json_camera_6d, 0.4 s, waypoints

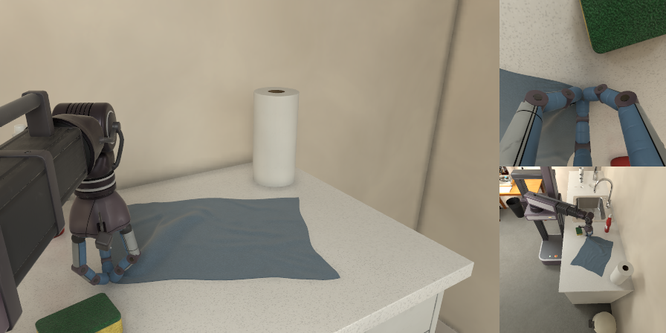R -227 175 644, 0 93 37, -99 -4 10, 1, tips 0 -9 143, 7 4 142, -7 4 142. Camera 1330, 1 -93 -37
{"arm": {"position": [-0.227, 0.175, 0.644], "rotation": [-0.113, 0.368, -0.923, -0.994, -0.043, 0.105], "gripper": 0.001, "thumb": [0.000, -0.009, 0.143], "index": [0.007, 0.004, 0.142], "middle": [-0.007, 0.004, 0.142]}}

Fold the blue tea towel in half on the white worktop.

{"arm": {"position": [-0.233, 0.177, 0.640], "rotation": [-0.114, 0.366, -0.923, -0.994, -0.045, 0.104], "gripper": 0.023, "thumb": [0.000, 0.013, 0.129], "index": [-0.020, -0.012, 0.118], "middle": [0.021, -0.012, 0.118]}}
